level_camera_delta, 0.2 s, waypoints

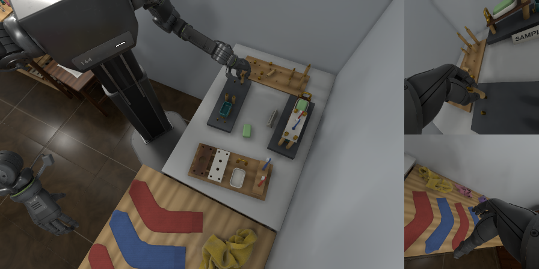R -430 642 56, 0 100 0, 54 0 -84, 81, tips 13 -10 103, 18 89 104, 3 90 105, -11 90 102, -24 88 86. L 125 895 680, 2 100 1, -97 2 -25, 9, tips 13 -29 105, 20 -50 105, 5 -50 105, -8 -36 47, -19 -35 43. Base. Camera 978, -7 92 40, 100 8 0

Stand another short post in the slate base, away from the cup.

R500500500500500500500 L500516500500500500491t501487496i499504499m500507497r500500500l500501501 B500500500
